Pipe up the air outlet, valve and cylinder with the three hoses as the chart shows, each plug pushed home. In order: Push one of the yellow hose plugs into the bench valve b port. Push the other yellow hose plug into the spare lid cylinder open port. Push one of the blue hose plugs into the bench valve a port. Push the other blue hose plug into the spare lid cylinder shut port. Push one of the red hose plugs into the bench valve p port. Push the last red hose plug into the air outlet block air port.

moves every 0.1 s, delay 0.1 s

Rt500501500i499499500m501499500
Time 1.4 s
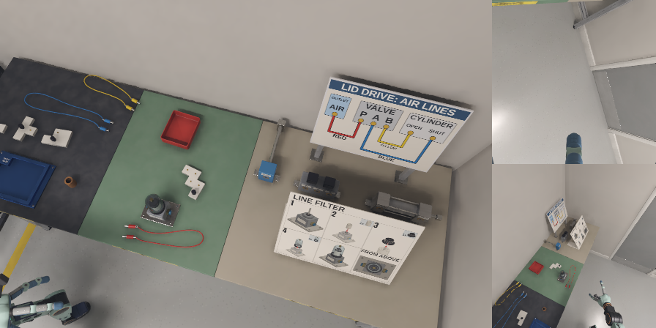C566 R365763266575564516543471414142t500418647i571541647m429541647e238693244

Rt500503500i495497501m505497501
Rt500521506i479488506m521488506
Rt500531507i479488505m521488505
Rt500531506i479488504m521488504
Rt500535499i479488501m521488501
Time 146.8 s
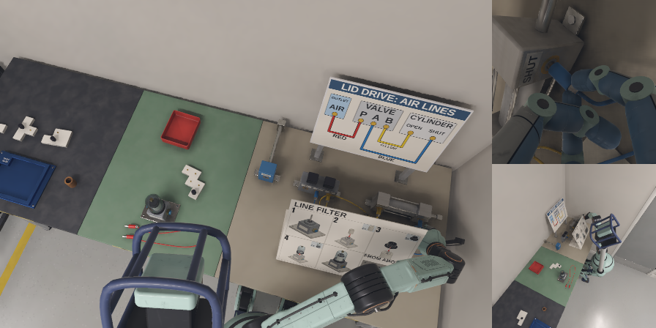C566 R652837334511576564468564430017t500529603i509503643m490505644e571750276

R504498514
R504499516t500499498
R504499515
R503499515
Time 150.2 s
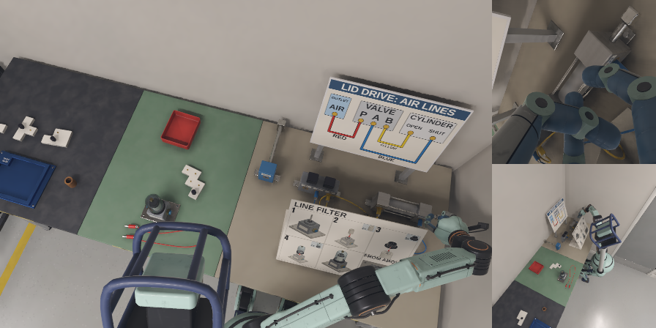C566 R654800339509573567479567429026t500529602i515508646m485509647e564743273

R482437513507505494500
R474441517508507494500
R467448521508507494500
R458457525506506496500
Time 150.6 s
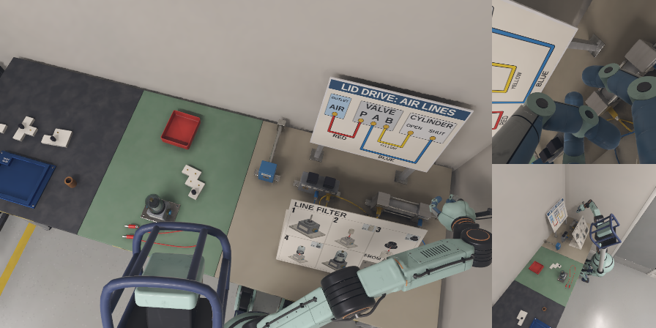C566 R645772346521565573480576438026t500528602i515508646m485509647e547731271

R451467529505504497500
R446476532504502498500
R443484532502500499500
R442490532501498500500
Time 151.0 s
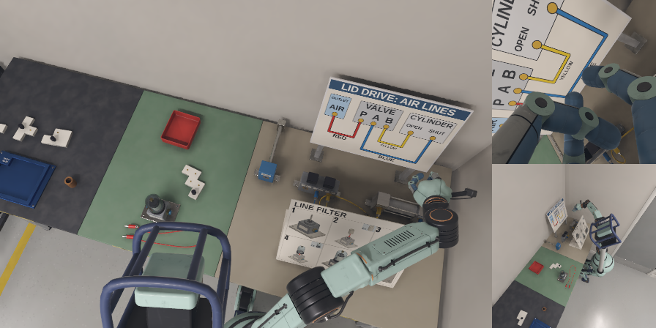C566 R623759359528559576481581445026t500529602i515508646m485509647e527724269

R441495531501496500500
R440499529501494501500
R439501526501492501500
R438503524500491500500
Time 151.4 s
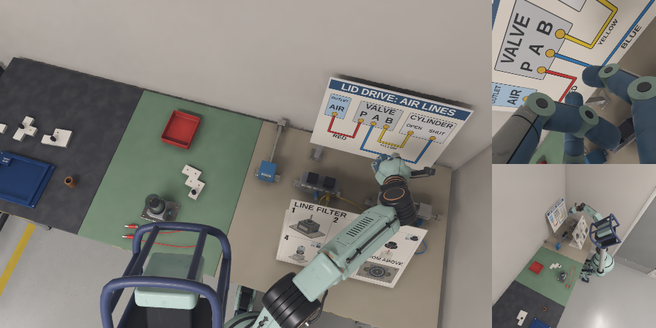C566 R599757371524557578483582445026t500529602i515508646m485509647e519722265

R437504523500490500500
R438506521500488501500
R437508519500487501500
R437509516499486501500
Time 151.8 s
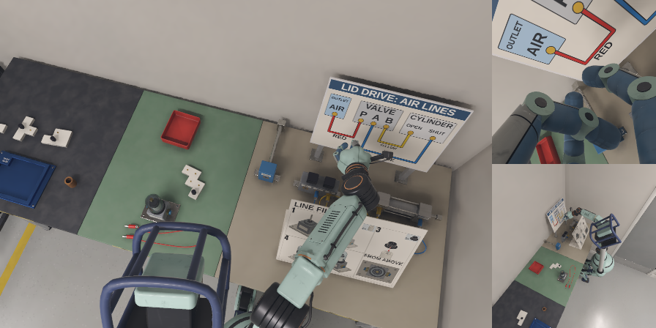C566 R568759382511557581493582443026t500528603i515508646m485509647e512720259

R437509513499485500500
R437510511499484500500
R436512509499484501500
R436512507499483501500
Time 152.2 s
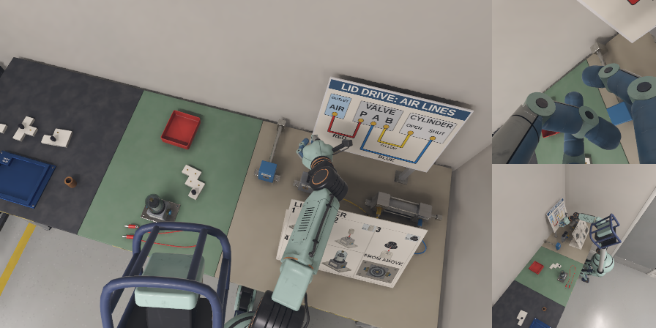C566 R539764388493558581506581442026t500529602i515508646m485509647e512720256

R435513505498482501500
R437512502498482500500
R437513499499482500500
R437513497499481500500
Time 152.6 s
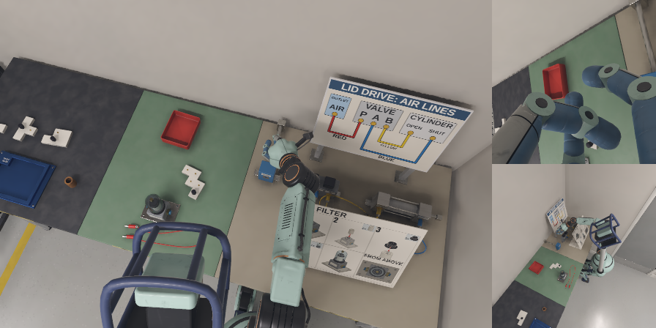C566 R514768389476560576519580443026t500528603i515508646m485509647e513720257

R437513495498480500500
R437513493498480500500
R438512491498480500500
R438512489498480499500
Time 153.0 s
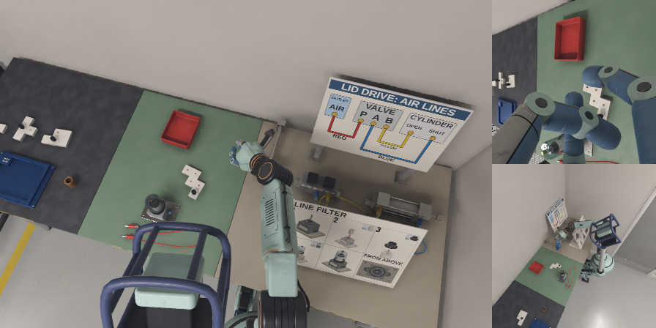C566 R485774387456562565535579449026t500529602i515508646m485509647e514720260

R439513488498479499500
R440513486498479498500
R441513484498479498500
R441514481498478498500
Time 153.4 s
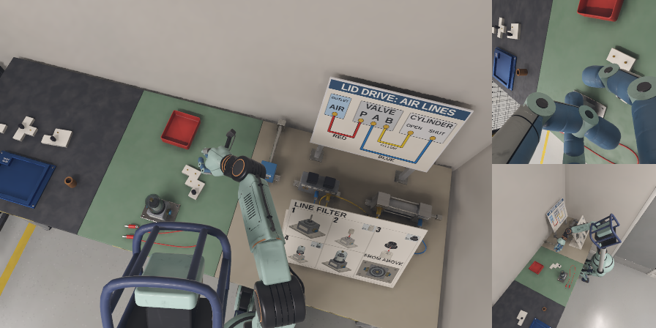C566 R457779381441565548551576460026t500528603i515508646m485509647e513722268

R442514480497478497500
R443515478498478496500
R445515477498478496500
R452514477498481497500
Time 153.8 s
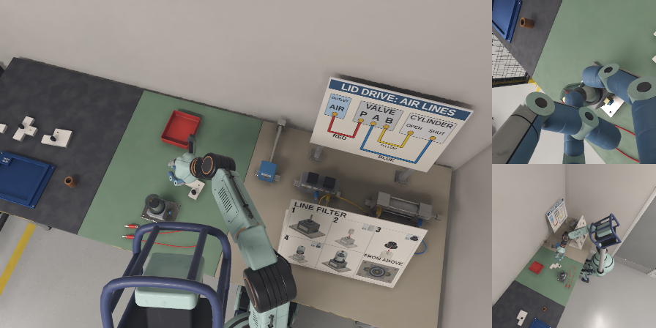C566 R431786371433570525566571477026t500529602i515508646m485509647e507725277

R460513479498484497500
R471510484499487498500
R481507489500491499500
R490503494500495499500
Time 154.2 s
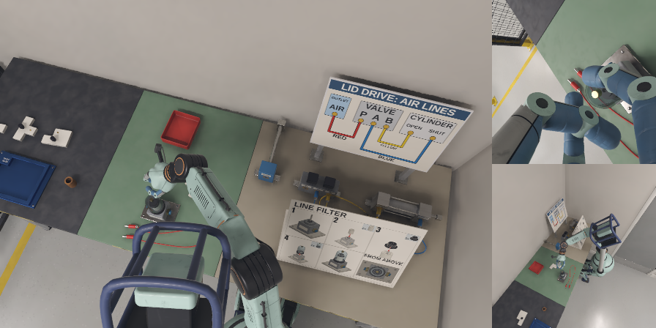C566 R413791362433574507574567492026t500529602i515508646m485509647e500728284

R497501498
hold
hold
B499500500
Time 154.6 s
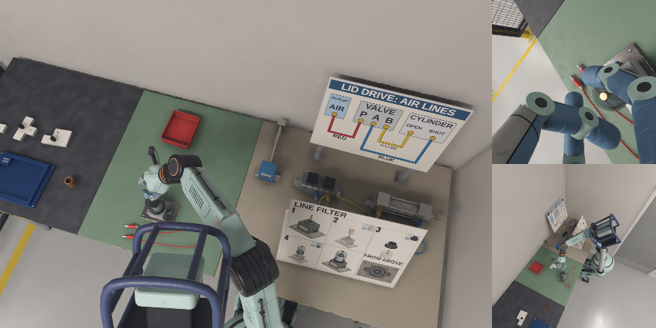C566 R411792360434575504574567496026t500528603i515508646m485509647e498729285

B491500500
B477500500
R499499497500500500500 B462500500
B451499500
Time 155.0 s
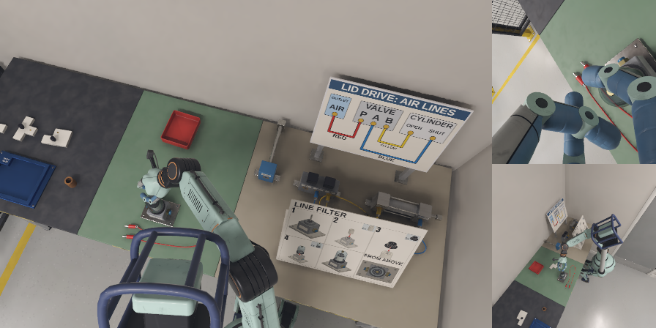C566 R409792354433574504574567495026t500529602i515508646m485509647e497729281

B446499500
B448499500
B458499500
B471500500
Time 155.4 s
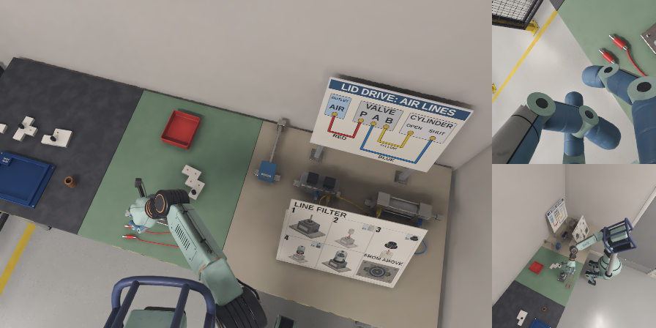C566 R403792331433575504574567496026t500528603i515508646m485509647e491729260

B487500500
hold
hold
hold
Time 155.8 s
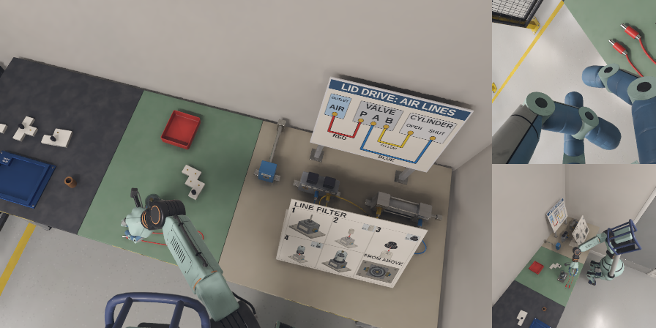C566 R401792327433574504574567495026t500529602i515508646m485509647e489729252

hold
hold
hold
R498509502500500498500
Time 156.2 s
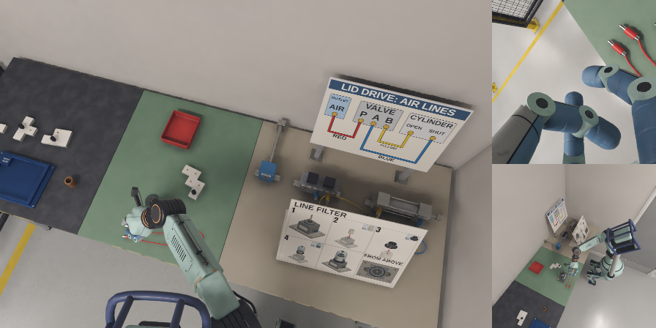C566 R401792327433574504574567495026t500528602i515508646m485509647e489729252

R496520502499500495500
R493530502499500492500
R491539501499501490500
R490543500499501490500
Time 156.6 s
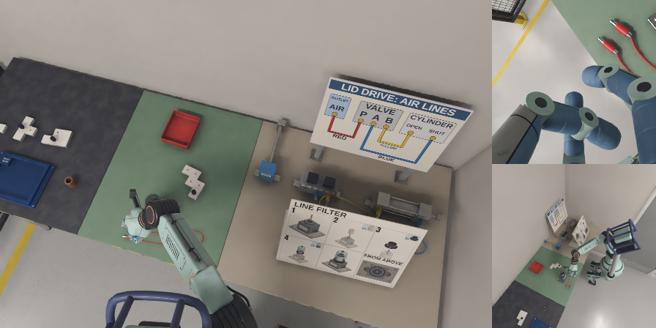C566 R399805327442581503581558494026t500529602i515508646m485509647e484733257

R490542500500500490500
R492538503500500490500
R494533505500501491500
R496524505500501494500
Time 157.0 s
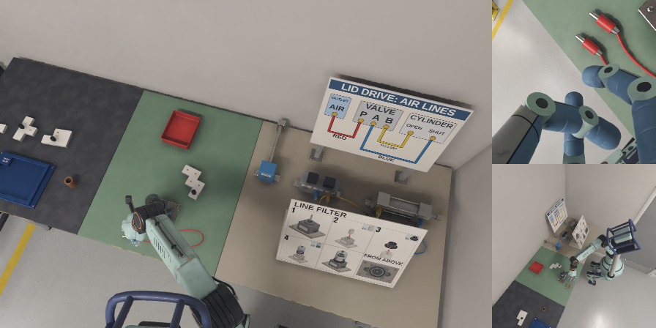C566 R395822329455589503589546493026t500529602i515508646m485509647e476738263

R498515503501500496500
R499507501
hold
hold
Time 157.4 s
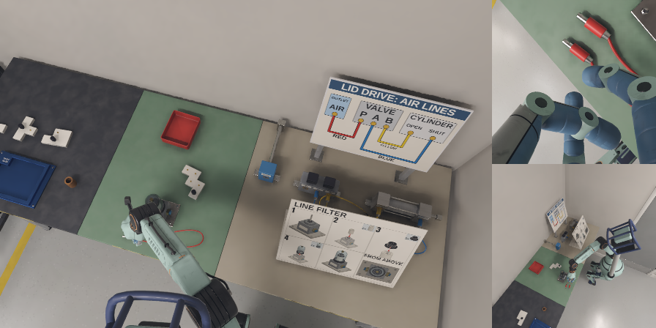C566 R395826329458591503590542494026t500528603i515508646m485509647e474740265

hold
R497508500
R494517500
R492524501
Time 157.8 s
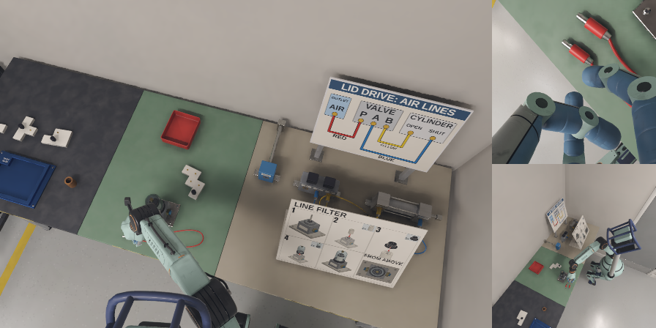C566 R394829329458591503590542493026t500529602i515508646m485509647e473741265

R492528501
R494530500
R496528500
R498524500
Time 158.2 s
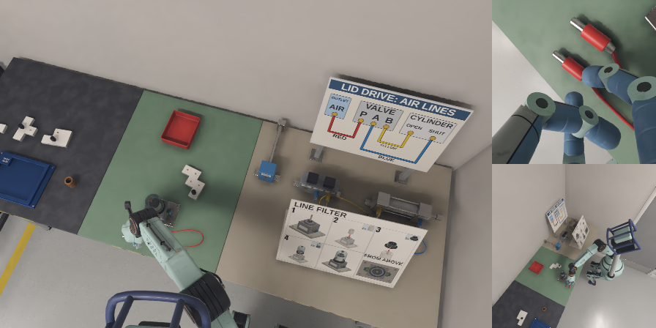C566 R391841330458591503590542494026t500528603i515508646m485509647e469745269

R499519500
R500513500
R500513499i502503502m499504502
Ri503508504m498509504
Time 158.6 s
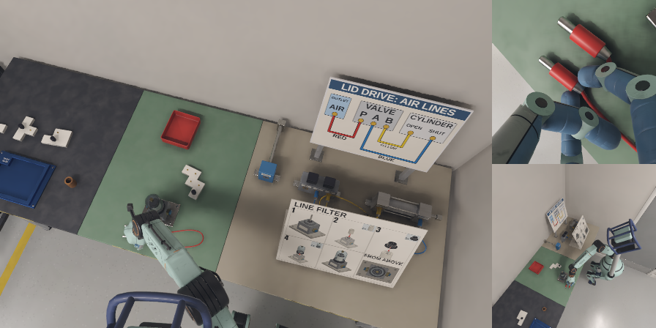C566 R391846330457590504590543494023t500529602i514504644m486503644e468748271

Ri502513505m497516505
R497511500i501517505m498520505
Ri502520505m496521505
Ri489506501m510508501
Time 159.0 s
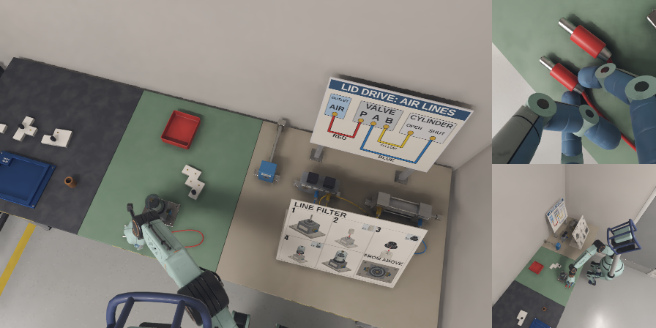C566 R391846330457590504590543494023t500529602i513506645m486505645e468748271

Ri480495489m520496490
hold
hold
Ri485501492m515502493
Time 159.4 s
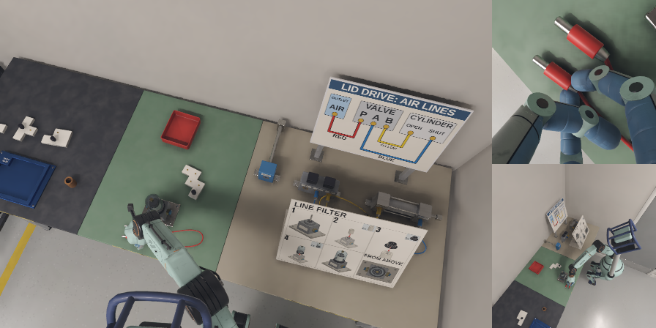C566 R391847330457590504590543494016t500528603i509501642m490501642e468748271

Ri485502493m515503494
Rt500500499
Ri485502494
Rm514503495
Rt500500501
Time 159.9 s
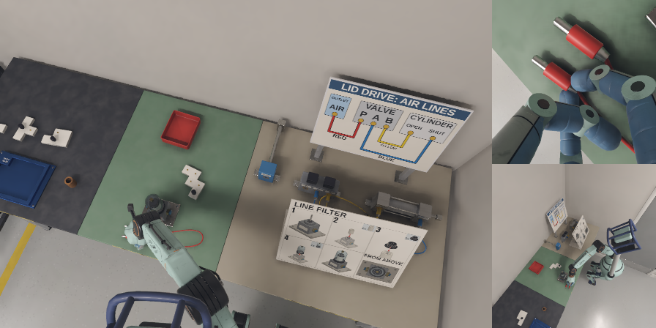C566 R391847330457590504590543494016t500528602i509501641m490501641e468748271

hold
hold
R496496498499500499500
R494484496
R497468495t500500498i484499492m515500493
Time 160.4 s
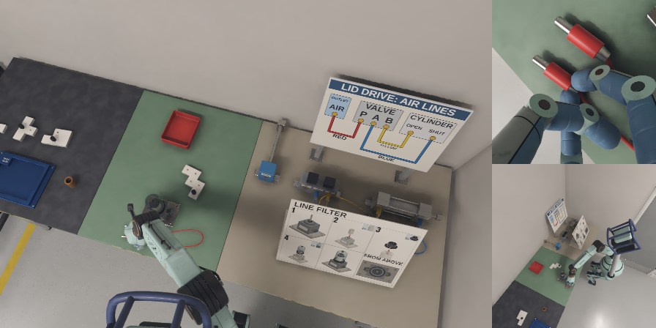C566 R391847330458591503590542493016t500528603i509503642m490503642e467748271

R503455495501501501500i483497490m516498491
R513449495504503505500i483496489m517497491
R521447495507504508500i482496489
R528448495509506510500t500500501m518497490
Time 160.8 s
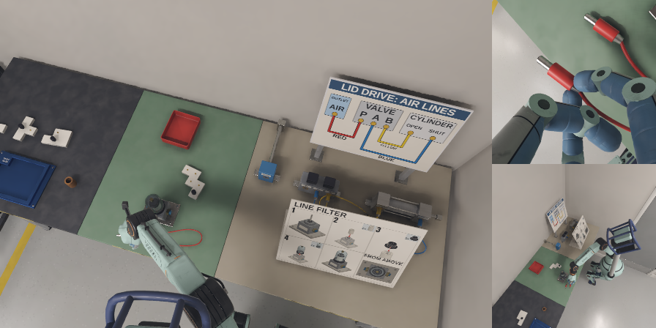C566 R393826327454588509588547493017t500529601i509503643m490504643e477736260

R532452494510508511500t500500502i482496489
R534457494511510511500
R536461493512511511500
R539463493512512511500
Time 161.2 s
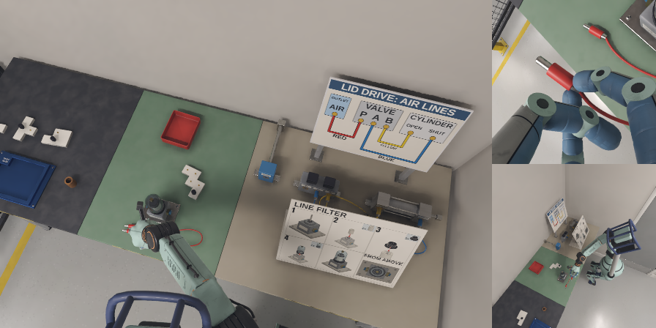C566 R407805325442576529578562490016t500528603i509503642m490504643e496724241

R540466494511513510500
R542468497511515509500
R543469499511516509500
R543471501511517508500
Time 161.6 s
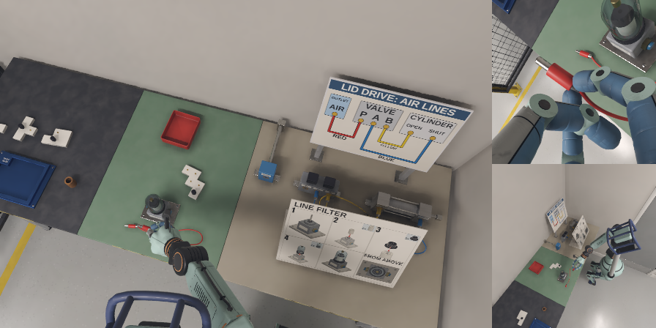C566 R423791324440562551566574488016t500529603i509503642m490504643e506720226

R543473504510518507500
R545473507510519507500
R546474508509519506500
R546474510508519506500
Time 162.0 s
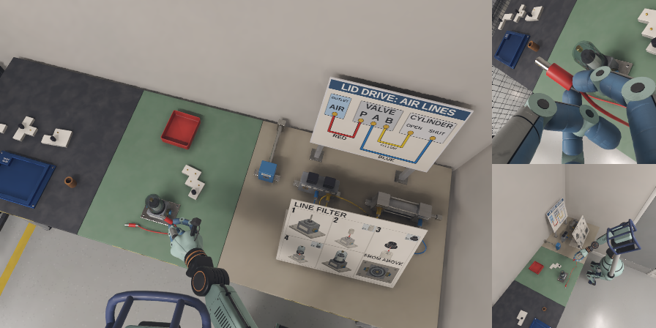C566 R445776326453543577551584484016t500529603i509503642m490504643e516721205

R547473511508520506500
R547473512506521506500
R547473512505521505500
R547474511505521505500
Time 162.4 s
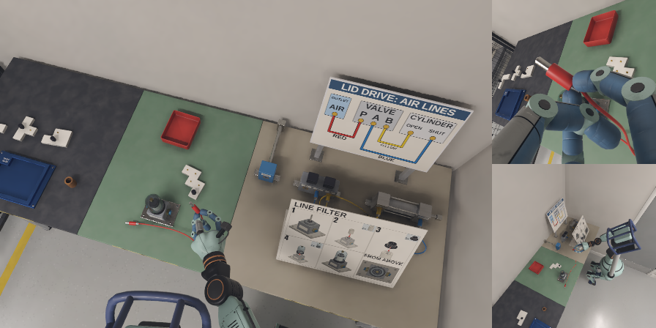C566 R467763330475531592537591480016t500528603i509503642m490504643e518722196

R547473510504521505500
R548474510503522505500
R547476510501522505500
R547478511499522504500
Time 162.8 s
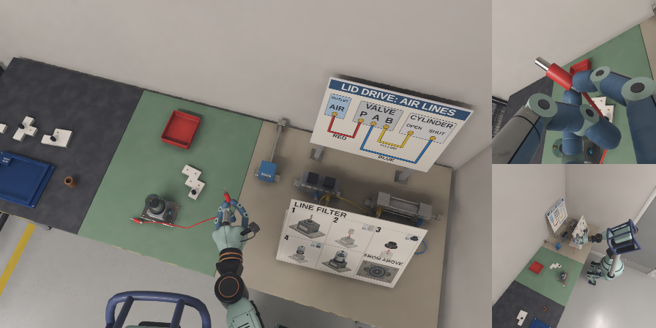C566 R486753334499525597524594476016t500529603i509503642m490504643e517722193

R547482512497523503500
R542490514494523502500
R536498518491523500500
R526510523487520495500
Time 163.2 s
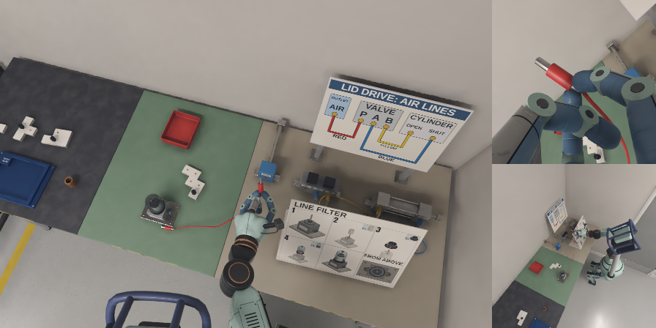C566 R508747338529531590509593465016t500529603i509502642m490504643e513721198

R517520526484518491500
R506529528482515488500
R498535529482512486500
R494540527481510485500
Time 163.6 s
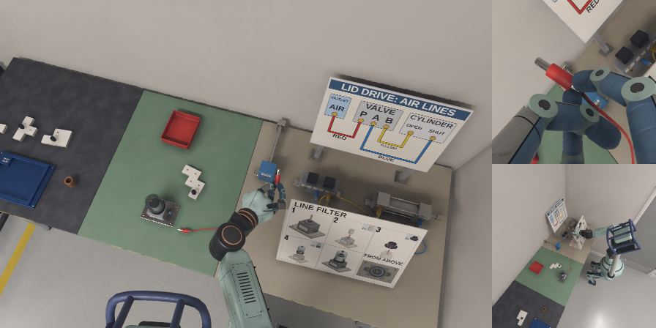C566 R517757349558546567508579439016t500529603i508502642m490504643e505721228

R492545525481509484500
R493549522481508485500
R496552519481507487500
R503555514482507491500
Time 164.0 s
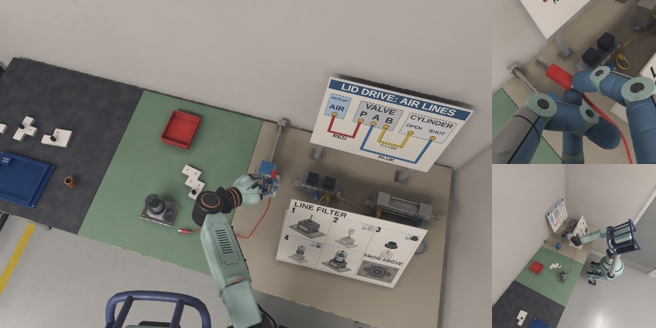C566 R515775357574548546513558419016t500529603i508502642m490504643e497727248

R511557510483507495500
R519557505484507499500
R525556501485507502500
R531554498488507504500
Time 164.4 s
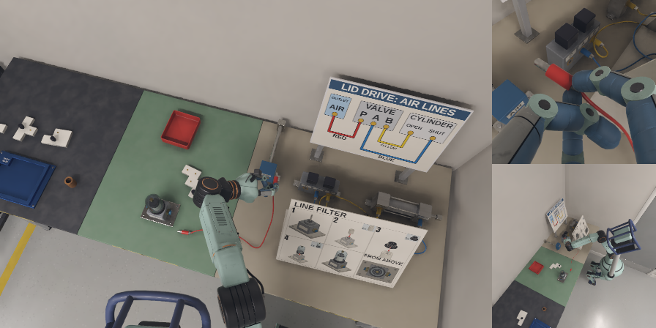C566 R521803361583552522506530405016t500528603i508502642m490504643e492741271

R534551495491507505500
R532543493495504504500
R528534493498502503500
R520523494500500501500
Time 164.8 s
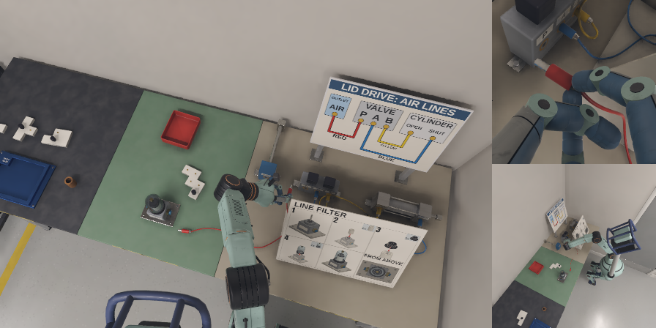C566 R533822359581558509497519402016t500529603i508502642m490504643e496747277

R513516495
R507508497
hold
R500500500
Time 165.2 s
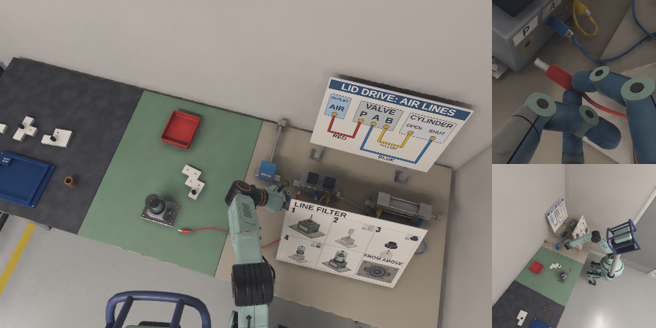C566 R540830357580559509497519402016t500529603i508502642m490504643e499748278

hold
R500501500
R502503502504500499500
R505506504507499498500
R508509505508499498500
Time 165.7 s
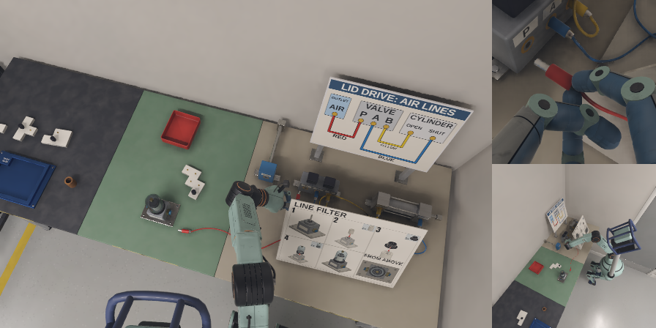C566 R541831358581557511497523403016t500529603i508502642m490504643e499748279

R510512506507499498500
R510513506505499498500
R509511505502500499500
R506508503
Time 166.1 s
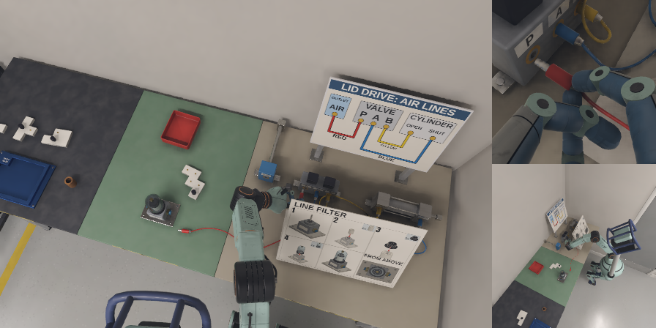C566 R545836360583554517499531405016t500529603i508502642m490504643e500751281

R504505502
hold
hold
hold
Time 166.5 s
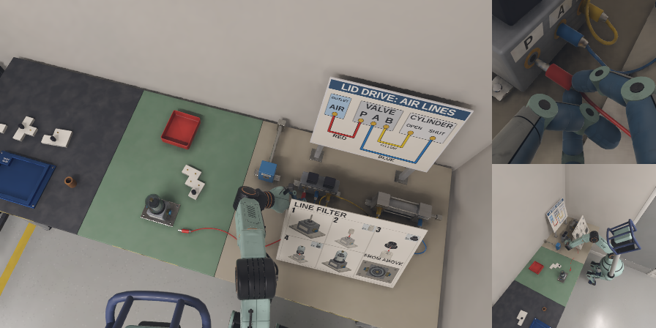C566 R547838361583554517499531405016t500529603i508502642m490504643e501751282

R500501500501499500500
R501501501
R501500503501499500500
R501500505
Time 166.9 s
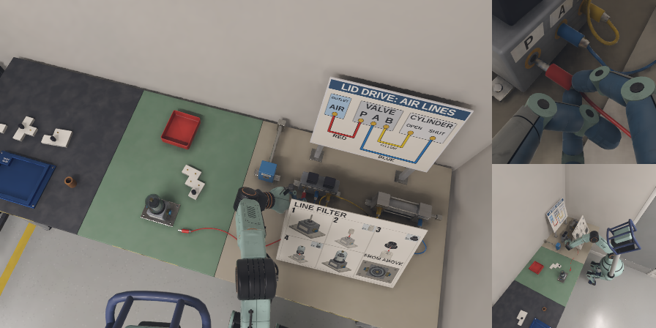C566 R547838362582554519500533405016t500529603i508502642m490504643e501751282

R502500505
R502500505
hold
hold
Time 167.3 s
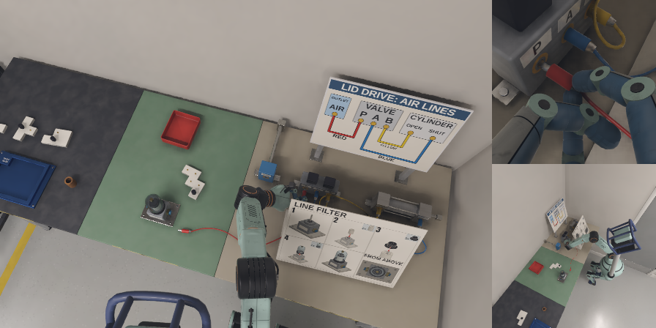C566 R547838363582554519500533405016t500528603i508502642m490504643e501752283

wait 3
R501500504
R501500507
R501499509
R502499511
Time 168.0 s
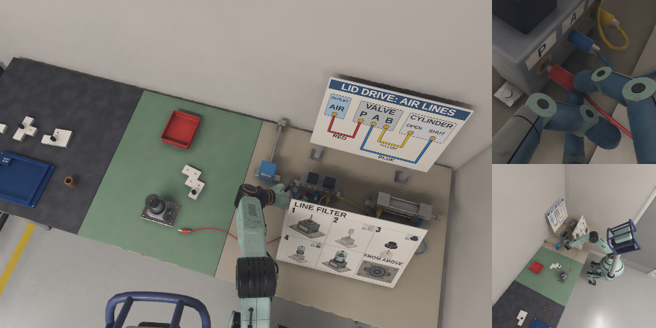C566 R547838365582554519500532405017t500529603i509504643m490506643e501753284

R502499511
R502499513
R503500515t500500498i482491488m517491489
R504500515i482490488m517490489
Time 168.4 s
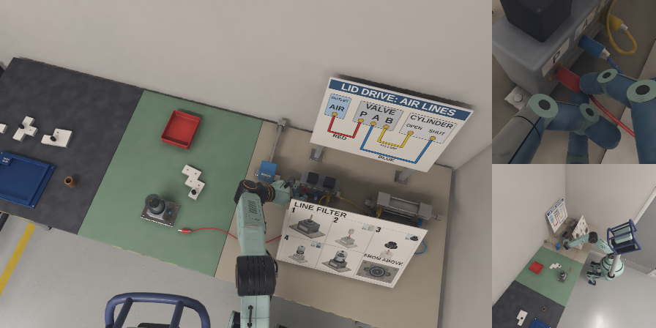C566 R547837368582554518500532405022t500528603i509509643m491511644e501755285

R503499514m517489489
R503500514i481487488
R504501513t500500501
hold
